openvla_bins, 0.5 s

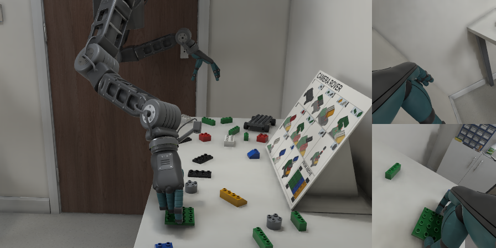R -13 196 857, 15 94 30, 1 30 -95, 35, tips 15 13 114, 15 81 115, 6 45 66, -10 42 59. L 92 -219 1873, -1 96 29, -100 1 -6, 96, tips 15 12 123, 21 -106 124, 4 -106 125, -13 -107 122. Base. Camera 449, 1 -96 -29

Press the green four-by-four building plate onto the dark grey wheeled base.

144 85 152 128 114 125 53 128 126 128 127 130 129 128 128 127 128 129 126 128 128 128 128 128 128 255 128 128 128 128 128 128 128 128 128 128 128 128 128 128 128
